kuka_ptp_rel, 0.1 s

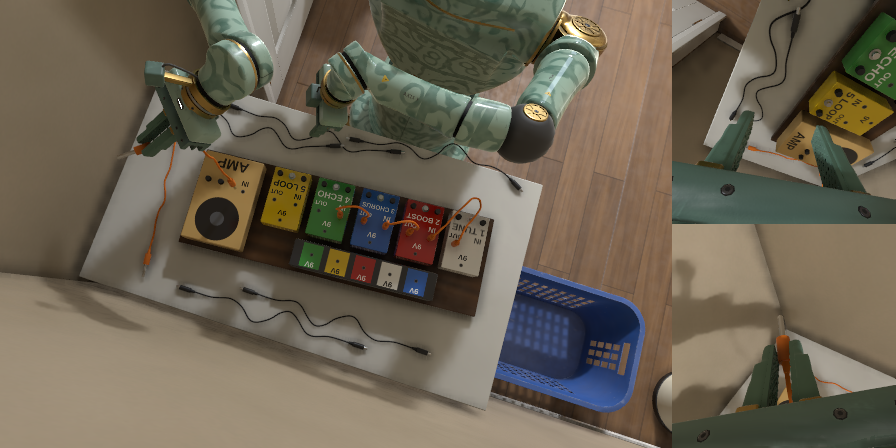R joints 132 31 -84 78 92 -124 -67, 694 -295 1214, 69 -50 -52, -59 -81 -1, 12. L joints 133 0 -96 92 130 -78 54, 455 -140 1003, 17 -30 -94, 87 50 0, 58. Torso joints 195. Base. Camera 774 86 1944, -15 -8 -98, -49 87 0

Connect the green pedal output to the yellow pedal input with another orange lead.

R: PTP_REL {A1 -0.07, A2 0.10, A3 0.03, A4 -0.03, A5 -0.10, A6 0.14, A7 -0.14}
R: GRIP(0.0)
L: PTP_REL {A1 -0.04, A2 -0.16, A3 -0.02, A4 -0.22, A5 0.04, A6 -0.06, A7 -0.06}
SET_base({forward -8.4, left 20.4, turn_left -1.15})
